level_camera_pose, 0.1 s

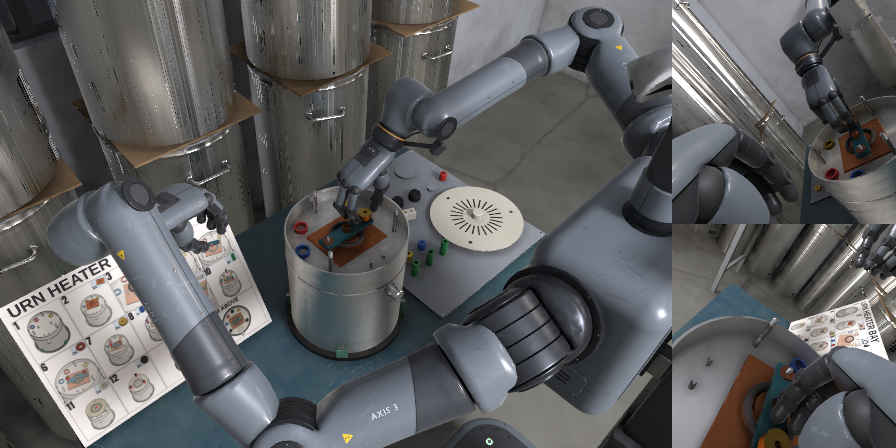R 53 724 765, 1 100 0, -83 1 -55, 28, tips 16 24 124, 25 68 124, 6 68 123, -13 42 61. L -196 618 598, 18 94 30, -49 35 -80, 20, tips 17 -29 123, 25 -65 125, 6 -65 124, -14 -66 121. Base. Camera 991, 0 70 71, 100 0 0
R513681441501600500417501445028t500500500i500500500m500500500r500500500 L451655399518594530451535420020t500500500i500500500m500500500r500500500 B500500500

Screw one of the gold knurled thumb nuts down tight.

R513681441500600501441501419029t501500500i500501500r500499502 L451655400518594530451535420020t500501500
